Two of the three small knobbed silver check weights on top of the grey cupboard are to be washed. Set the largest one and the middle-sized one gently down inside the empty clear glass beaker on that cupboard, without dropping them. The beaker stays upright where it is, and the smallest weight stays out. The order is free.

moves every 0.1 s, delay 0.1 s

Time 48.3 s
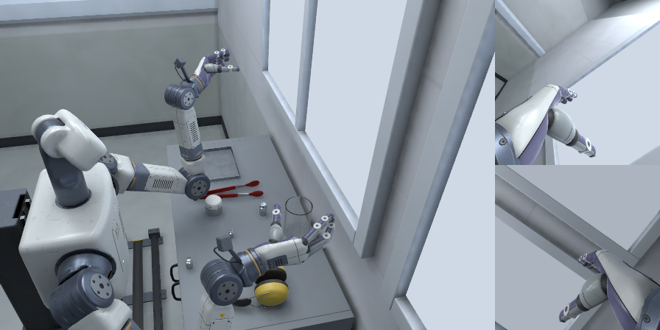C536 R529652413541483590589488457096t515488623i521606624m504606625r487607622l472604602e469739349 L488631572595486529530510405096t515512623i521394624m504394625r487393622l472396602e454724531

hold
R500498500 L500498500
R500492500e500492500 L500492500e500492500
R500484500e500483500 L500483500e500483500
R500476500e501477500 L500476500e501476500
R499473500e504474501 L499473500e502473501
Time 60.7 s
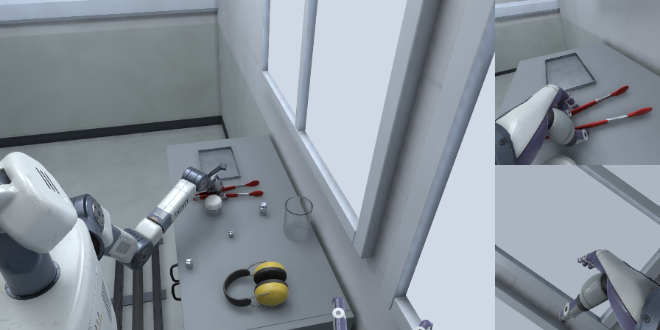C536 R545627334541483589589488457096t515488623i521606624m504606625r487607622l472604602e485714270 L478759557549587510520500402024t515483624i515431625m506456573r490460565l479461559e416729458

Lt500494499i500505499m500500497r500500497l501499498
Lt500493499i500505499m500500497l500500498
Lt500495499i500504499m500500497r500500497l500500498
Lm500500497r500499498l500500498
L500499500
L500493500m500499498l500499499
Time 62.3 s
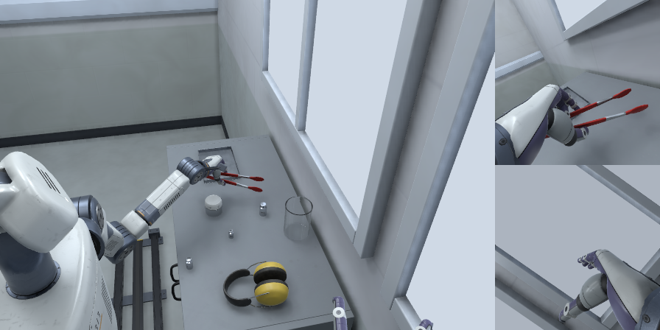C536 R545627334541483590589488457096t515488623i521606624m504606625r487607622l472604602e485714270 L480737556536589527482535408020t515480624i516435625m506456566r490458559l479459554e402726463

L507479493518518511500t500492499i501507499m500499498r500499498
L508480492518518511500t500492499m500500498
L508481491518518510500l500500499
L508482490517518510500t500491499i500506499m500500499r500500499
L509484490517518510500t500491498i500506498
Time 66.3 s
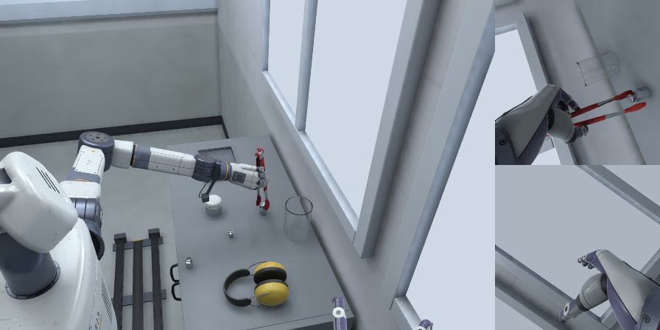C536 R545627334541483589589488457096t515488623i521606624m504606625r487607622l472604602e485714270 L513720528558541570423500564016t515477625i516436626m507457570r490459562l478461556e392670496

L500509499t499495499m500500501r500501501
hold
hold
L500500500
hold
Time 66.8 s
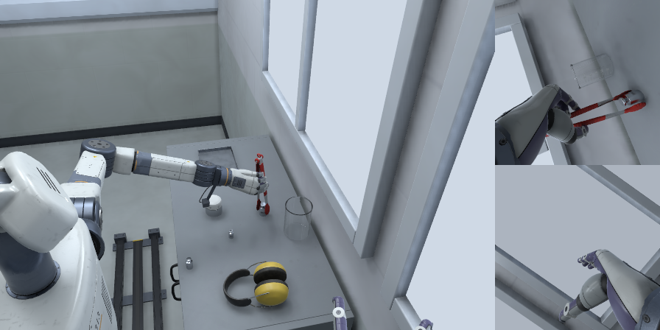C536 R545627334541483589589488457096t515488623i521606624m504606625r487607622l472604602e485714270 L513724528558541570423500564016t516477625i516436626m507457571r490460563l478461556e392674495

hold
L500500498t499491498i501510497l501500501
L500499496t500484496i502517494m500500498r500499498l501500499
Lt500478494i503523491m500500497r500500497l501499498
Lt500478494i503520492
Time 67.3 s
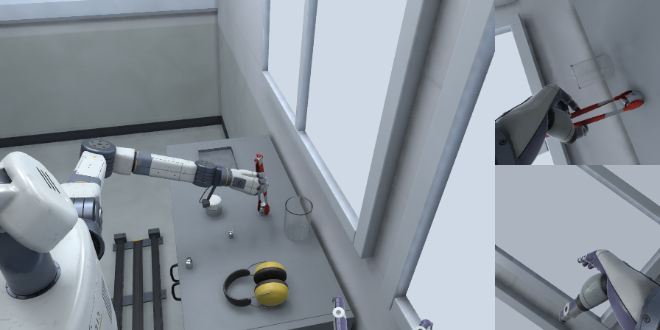C536 R545627334541483589589488457096t515488623i521606624m504606625r487607622l472604602e485714270 L513724527558541570423500564013t516476624i516438626m507457570r490460563l479461557e392674495

Lm500500497r499500497l500500498
L500498499m500500497l500500498
L500491499m500500497r500499497
L500483500m500500497l500499498
L500477499500501500500
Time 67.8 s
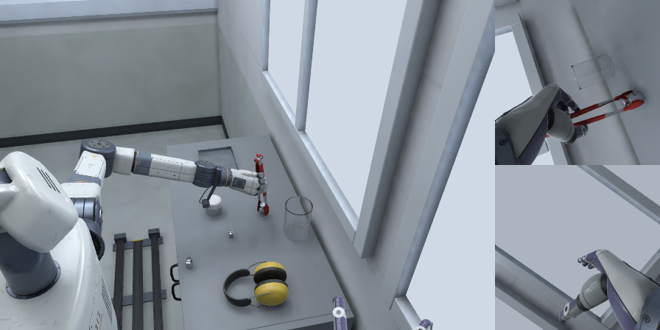C536 R545627334541483590589488457096t515488623i521606624m504606625r487607622l472604602e485714270 L513723527558541570423500564012t516475624i515439625m507456566r490459558l479460553e392673495

L501475499m500499498r500499499
L502474498500502500500
L502479498r499499499l500499499
L502485497
L503488497500501500500
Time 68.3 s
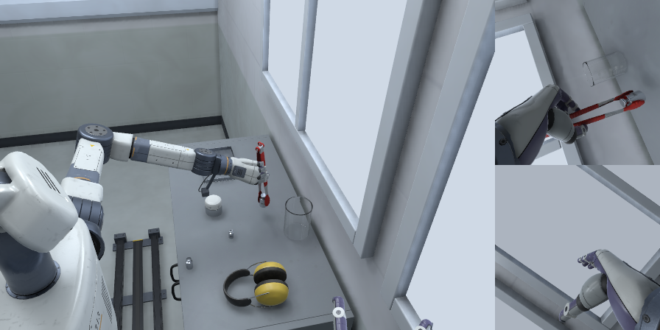C536 R545627334541483589589488457096t515488623i521606624m504606625r487607622l472604602e485714270 L514712526559542569424500565013t515475624i515439625m507455563r490458557l478459552e392662497

L503488497
Re500500500 L503488497e500496500
L502487498
L502490497500501500500
L503485498
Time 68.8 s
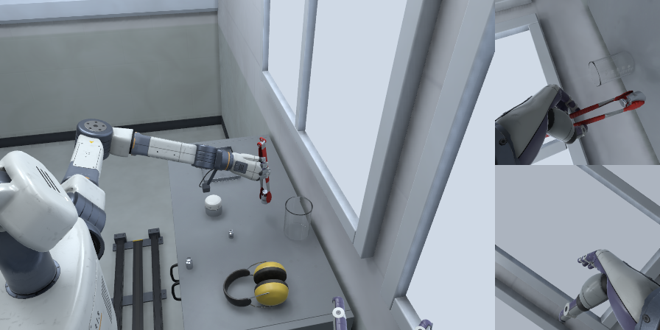C536 R545627334541483589589488457096t515488623i521606624m504606625r487607622l472604602e485714270 L515707525559542569425500566013t515475624i515439625m507455563r490458556l478458551e392659497

L502487498500502500500
L506482494500502500500
L514471486500504500500
L524464478500505500500
Re500500500 L532467472500505500500e525481503
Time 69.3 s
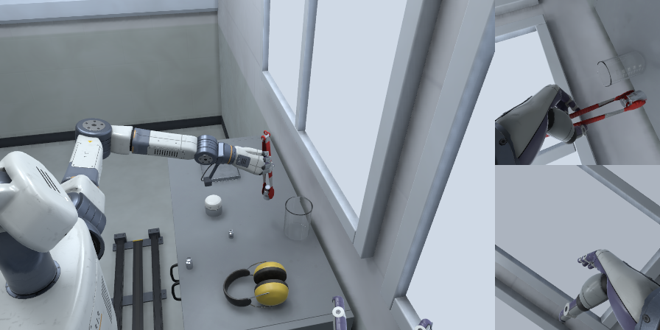C536 R545627334541483590589488457096t515488623i521606624m504606625r487607622l472604602e485714270 L518699523562542567427500568013t515475624i515439625m507455563r490458556l478458551e393658497

L535477469501504500500e532474503
L536484470501503500500e535473501
L532494470500503500500e535479499
L526498476
L517499483
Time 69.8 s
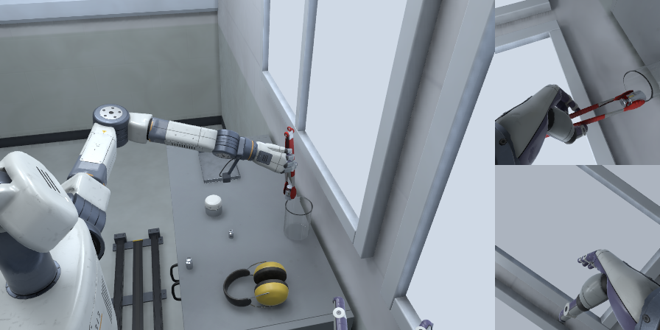C536 R545627334541483589589488457096t515488623i521606624m504606625r487607622l472604602e485714270 L535688508566541562432500573013t515475624i515439625m507455563r490458556l478458551e408648498

L508500492
L501499497500501500500
L499499500
hold
hold
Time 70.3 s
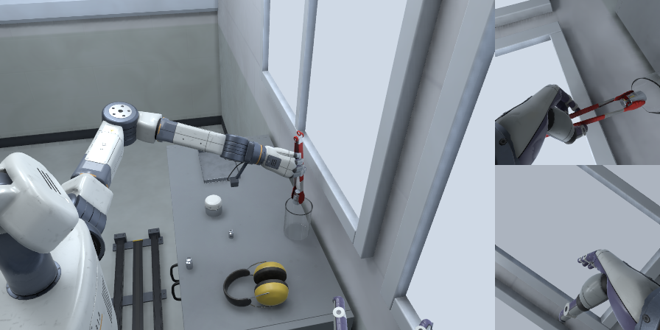C536 R545627334541483590589488457096t515488623i521606624m504606625r487607622l472604602e485714270 L540688503567542561433500574013t515475624i515439625m507455563r490458556l478458551e413647498

L500499499
hold
hold
hold
hold
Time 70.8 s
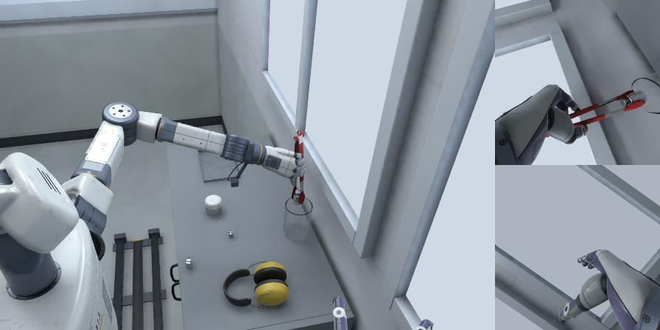C536 R545627334541483589589488457096t515488623i521606624m504606625r487607622l472604602e485714270 L540688503567542561433500574013t515475624i515439625m507455563r490458556l478458551e413647498

L502510502
L504521505e506509501
L504525505
L503520503
L502518502
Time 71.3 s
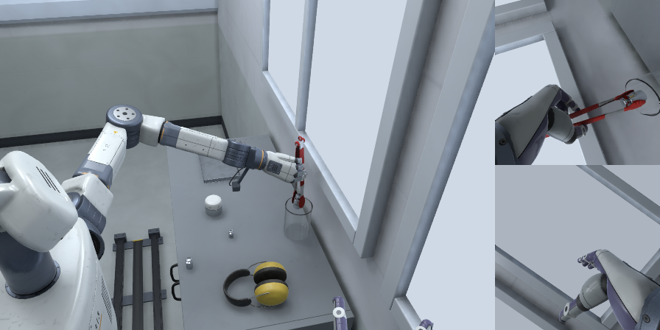C536 R545627334541483589589488457096t515488623i521606624m504606625r487607622l472604602e485713270 L541695505567542561433500574013t515475624i515439625m507455563r490458556l478458551e416649498

L501517501
L501517501
L502519502
L503522503
L504524503
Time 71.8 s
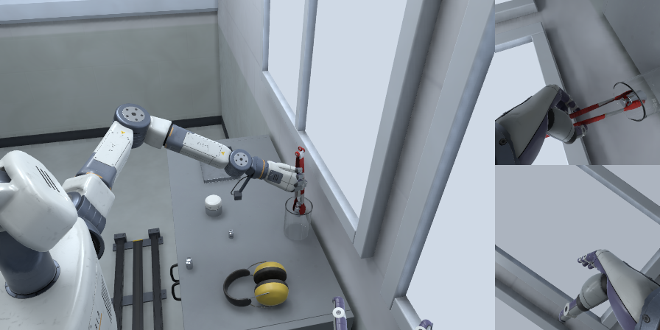C536 R545627334541483589589488457096t515488623i521606624m504606625r487607622l472604602e485714270 L542704506567542561433500574013t515475624i515439625m507455563r490458556l478458551e421648497

L503525502
L503526502
L503526502e536486487
L503521502e537485485
L503514502e530488486
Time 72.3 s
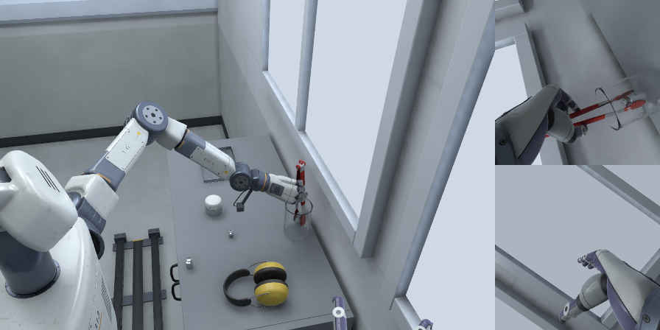C536 R545627334541483589589488457096t515488623i521606624m504606625r487607622l472604602e485714270 L544718507567542561433500574013t515475624i515439625m507455563r490458556l478458551e434643493

L501508501e520492490
L499505501e512496494
Le505499498
hold
hold
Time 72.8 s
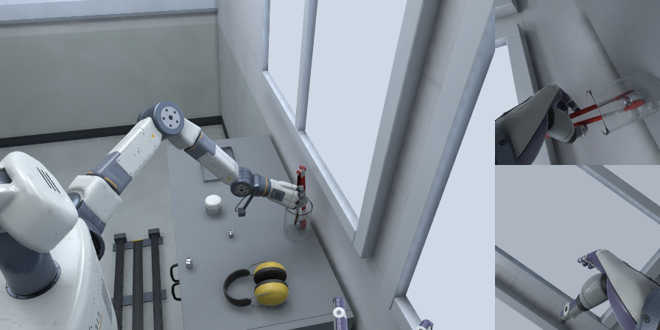C536 R545627334541483589589488457096t515488623i521606624m504606625r487607622l472604602e485714270 L545723508567541561433500574013t515475624i515439625m507455563r490458556l478458551e443640489

hold
Lt501481495i503516494r500499499
Lt500486496i502512496
Lt500489498i502509498
Lt499492498i501507498
Lt500494499i501506499m500500501r500500501l501501501
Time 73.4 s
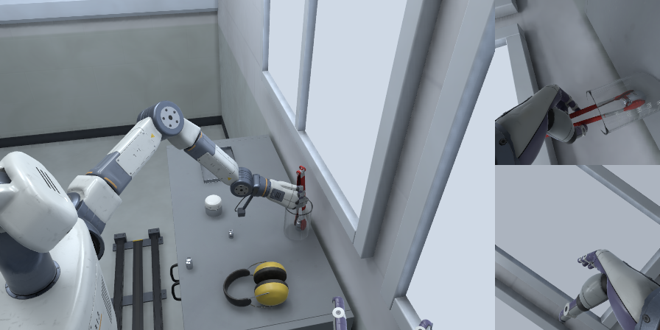C536 R545627334541483589589488457096t515488623i521606624m504606625r487607622l472604602e485714270 L545723508567542561433500574013t515475624i516438626m507455563r490457556l478458551e443640489

Lt499495499i500505499m500500502r500501502l501501502
Lt499496499i500504499m499500504r500501503l501501503
Lm499501504r500501503
Lt500497500i501504499m500501504r500501503l500501503
Li501504499m500500503r500501503
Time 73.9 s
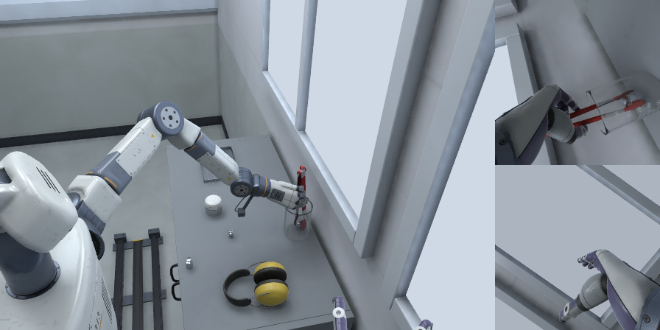C536 R545627334541483589589488457096t515488623i521606624m504606625r487607622l472604602e485714270 L545723508567542561433500574014t515476624i515437626m506456567r490458559l479459554e443640489

Lm500500503r500501503l500501502
Li500504499
Lm500500502r500500502l501500501
Lt499496499i500504499l501500501
hold
Lm500500501l500500501
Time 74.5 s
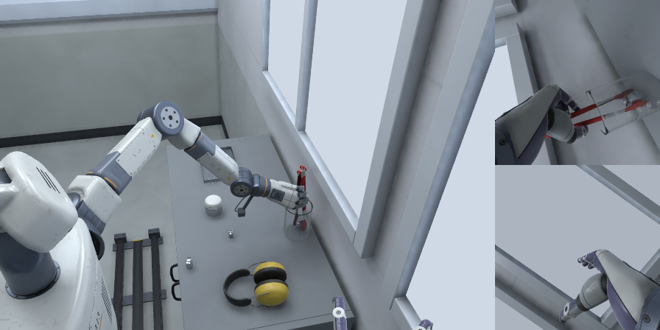C536 R545627334541483589589488457096t515488623i521606624m504606625r487607622l472604602e485714270 L545723508567542561433500574016t515477625i515436626m506456571r490459563l479460557e443640489

L500498499t500496499
L499491498
L497480498
L495467497
L494457495e479474501
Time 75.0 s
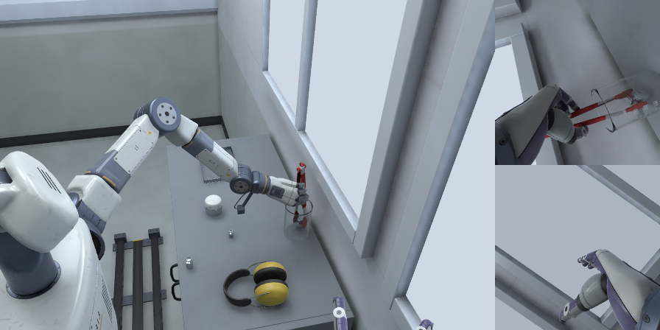C536 R546627334541483590589488457096t515488623i521606624m504606625r487607622l472604602e485714270 L544718508567542561433500574017t515478625i515436626m506457572r490459563l478460558e441637489

L493449494e476468498
L491445492e472467497
L482451489500501500500e465472499
L472462486500502501500e458479501
L459482484499504502500e450492505
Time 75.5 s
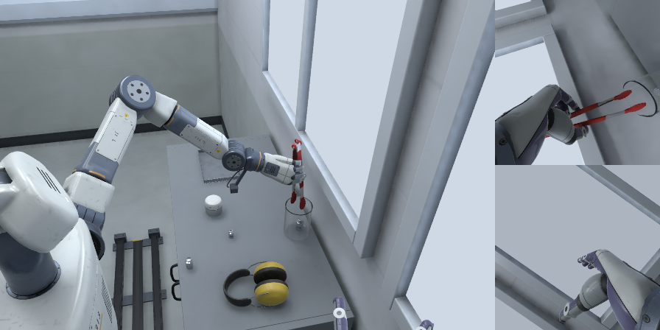C536 R546627334541483590589488457096t515488623i521606624m504606625r487607622l472604602e485714270 L538693503568542560434500575017t515478625i515436626m506457572r490459563l478460558e427623489

L450497482499507502500e443505508
L447508480499508502500e443512507
L448511480499508502500e447510502
L449513479499509502500e458498495
L449514479499510503500e471483488
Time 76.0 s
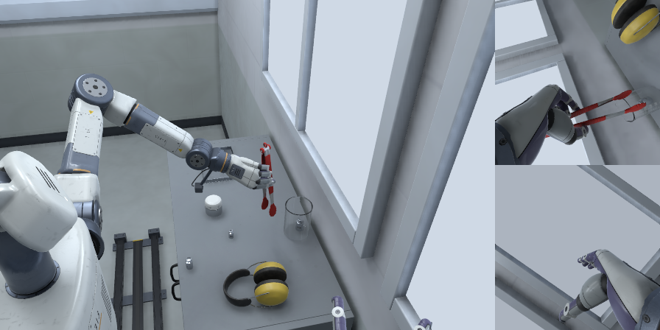C536 R545627334541483590589488457096t515488623i521606624m504606625r487607622l472604602e485714270 L514693493574544551443499582017t515478625i515436626m506457572r490459563l478460558e400623491

L447515478498510503500
L446516479498510503500
L447517480498510503500
L447517480499510504500
L447517480499509504500
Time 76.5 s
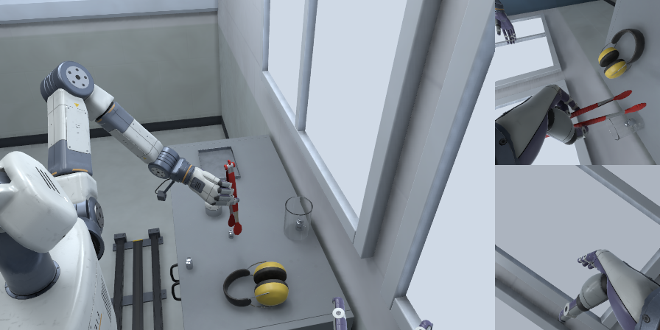C536 R545627334541483590589488457096t515488623i521606624m504606625r487607622l472604602e485714270 L487701482579548537458500591017t515478625i515436626m506457572r490459563l478460558e391611484

L447518480499509503500
L449517481498508502500
L452516482499507502500
L460514484499506502500
L469511488499504502500
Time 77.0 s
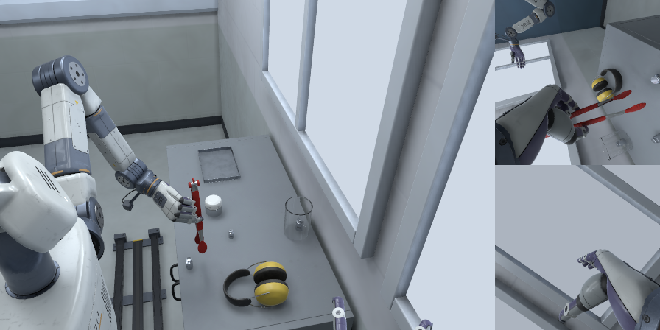C536 R545627334541483590589488457096t515488623i521606624m504606625r487607622l472604602e485714270 L462709471582552525471500596017t515478625i515436626m506457572r490459563l478460558e390605479

L482507493
hold
L498501500
hold
hold
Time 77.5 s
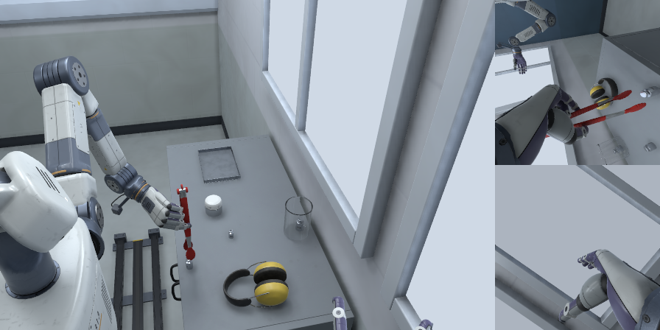C536 R545627334541483589589488457096t515488623i521606624m504606625r487607622l472604602e485714270 L456712469582553523473500596017t515478625i515436626m506457572r490459563l478460558e391605479

hold
L498506498
L496514496
L496521496
L498523499
L499521500
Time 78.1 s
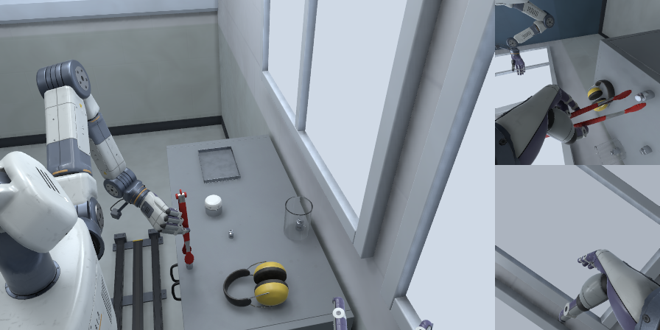C536 R545627334541483589589488457096t515488623i521606624m504606625r487607622l472604602e485714270 L455716468582553523473500596017t515478625i515436626m506457572r490459563l478460558e390610482

L500516500
L500509499
L500503499
hold
hold
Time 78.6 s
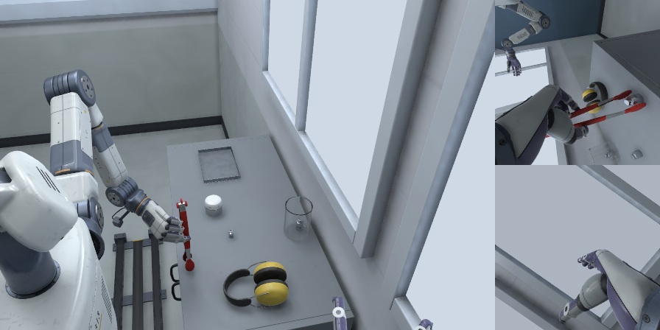C536 R545627334541483590589488457096t515488623i521606624m504606625r487607622l472604602e485714270 L454723468582553523473500596017t515478625i515436626m506457572r490459563l478460558e390617487

hold
Lt499491499i501509498
Lt500485497i502514495m500500498r500500499l501500499
Lt500479495i503520493m500500497r500500497l501500498
Lt501482495m500500497
Lm500500497r500500497l500500498
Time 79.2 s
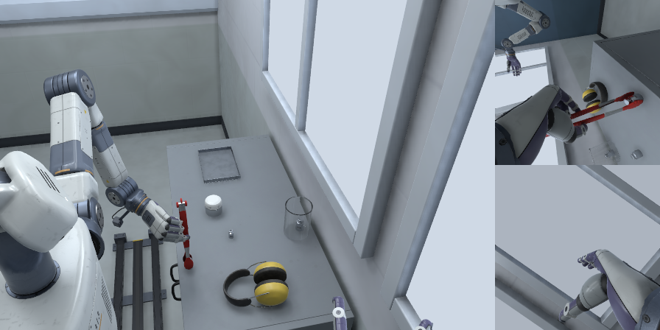C536 R545627334541483589589488457096t515488623i521606624m504606625r487607622l472604602e485714270 L454723468582553523473500596011t515474624i516441625m507456570r490459562l479460557e390617486

L500499500m500500497r500500497l500500498
L500492500m500500497l500499498
L502483500e497484490
L509474503500499500500m500500497r500499498l500499498
L517471506500497500500
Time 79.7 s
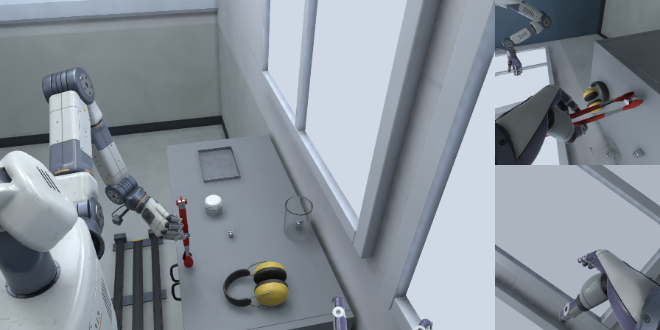C536 R545627334541483590589488457096t515488623i521606624m504606625r487607622l472604602e485714270 L455720468582553522473500596010t515474624i516440625m507456566r490459559l479460553e390614485

L528470511500495500500
L537472515500494500500m500499499r500499498l500499499
L543474518501493500500
L546478519500492499500
L546480519500492499500
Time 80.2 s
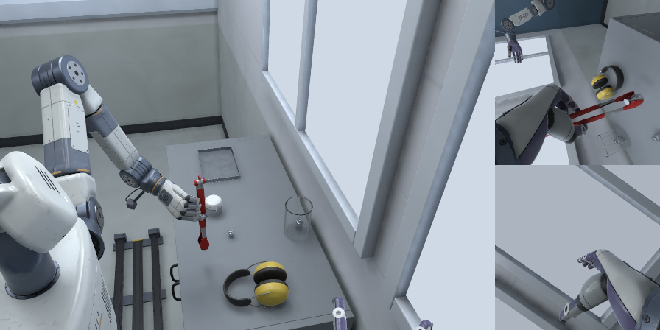C536 R545627334541483589589488457096t515488623i521606624m504606625r487607622l472604602e485714270 L470706474579554529465500594011t515474624i516440625m507455563r490458556l478458551e390604478

L547482519500492499500
L548483519500491500500
L549484519500491500500
L549485520500491500500
L549486520501491499500
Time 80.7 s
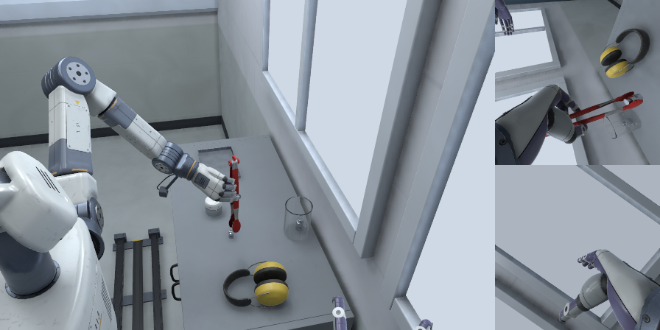C536 R545627334541483589589488457096t515488623i521606624m504606625r487607622l472604602e485714270 L494697484574554541452500588011t515474624i516440625m507455563r490458556l478458551e394609482

L548487520501491499500
L548487520500492499500e519527516
L548487521500492500500e534509507
L549487520501493500500e545495499
L548488518501494499500e546494496
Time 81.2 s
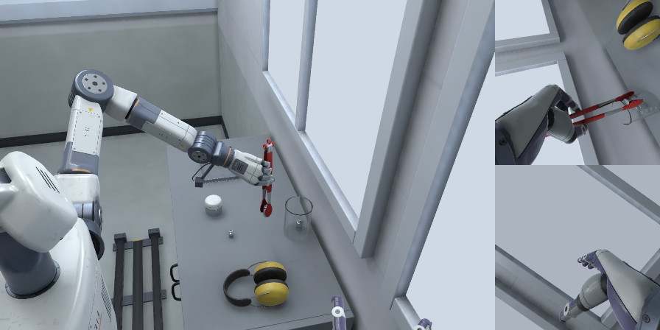C536 R545627334541483589589488457096t515488623i521606624m504606625r487607622l472604602e485714270 L519691495567554551439500579011t515474624i516440625m507455563r490458556l478458551e403620490

L544491517500495499500e541501497
L536495515500496499500e530511502
L526499513e519518506
L513501509e509514505
Le503506502
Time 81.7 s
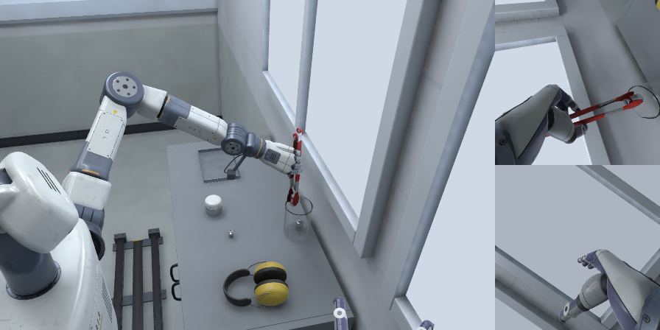C536 R546627334541483589589488457096t515488623i521606624m504606625r487607622l472604602e485714270 L539687503563553557433500574011t515474624i516440625m507455563r490458556l478458551e421622490

L500499500
Le500501501
Le500500500
Le500501500
hold
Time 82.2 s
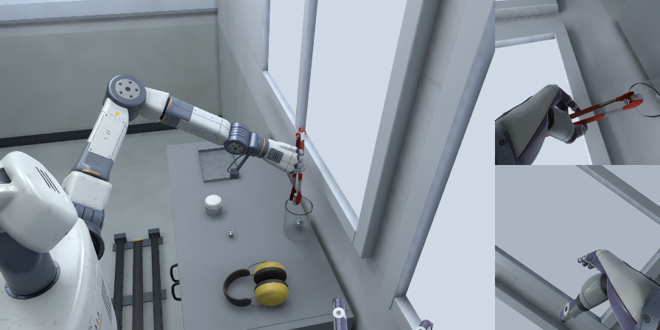C536 R545627334541483589589488457096t515488623i521606624m504606625r487607622l472604602e485714270 L540687504563553557433500574011t515474624i516440625m507455563r490458556l478458551e422623490

hold
hold
hold
hold
L500511500e514488492
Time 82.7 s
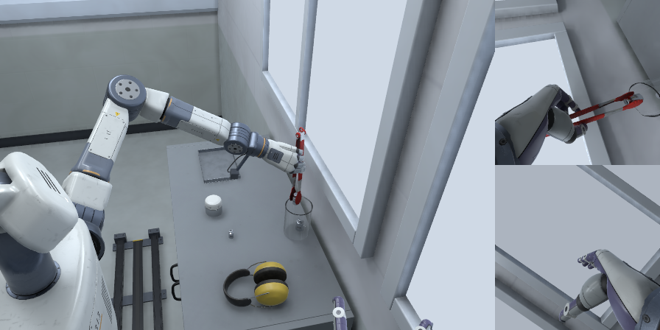C536 R545627334541483589589488457096t515488623i521606624m504606625r487607622l472604602e485714270 L540687504563553557433500574011t515474624i516440625m507455563r490458556l478458551e422624490

L500524500
L500536500
L500543500
L500546500e527513497
L500544500e526515497
